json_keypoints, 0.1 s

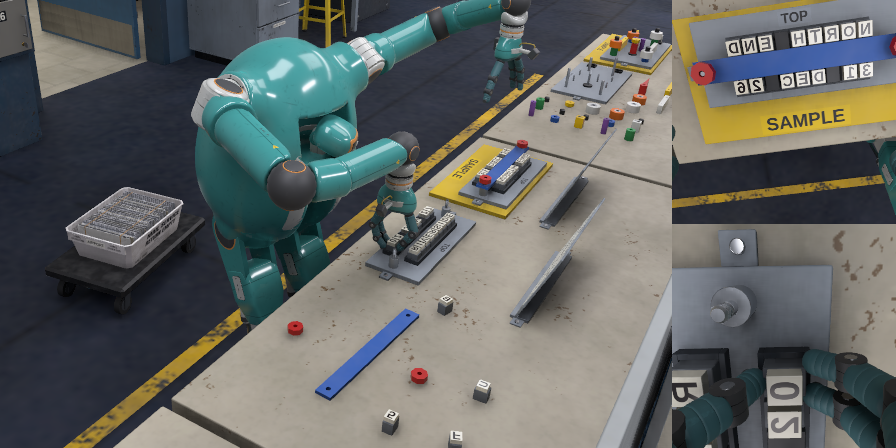R 374 -18 41, 0 0 -100, -97 -25 0, 21, tips 0 -19 145, 12 19 146, -12 19 147. L 276 517 248, 1 0 -100, 3 -100 0, 126, tips 0 75 145, 12 -74 147, -12 -74 147. Base. Camera 1284 -1199 954, -58 63 -51, 72 70 4
{"right": {"points": [373.8, -18.0, 160.6, 393.8, -13.1, 40.6, 353.9, -23.2, 40.6], "thumb": [0.0, -19.1, 145.4], "index": [11.5, 19.4, 146.4], "middle": [-11.5, 18.9, 146.8]}, "left": {"points": [275.2, 516.7, 368.0, 277.8, 443.7, 248.1, 273.9, 589.7, 248.0], "thumb": [0.0, 75.1, 145.4], "index": [11.5, -74.1, 146.5], "middle": [-11.5, -74.1, 146.5]}, "base": [0.0, 0.0, 0.000]}

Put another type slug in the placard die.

{"right": {"points": [373.7, -17.9, 159.3, 394.9, -12.8, 39.3, 352.8, -23.4, 39.3], "thumb": [0.0, -21.2, 145.5], "index": [11.5, 21.4, 146.4], "middle": [-11.5, 20.1, 146.8]}, "left": {"points": [275.3, 516.8, 367.9, 277.9, 443.7, 247.9, 274.1, 589.8, 247.9]}, "base": [0.1, -0.1, 0.000]}
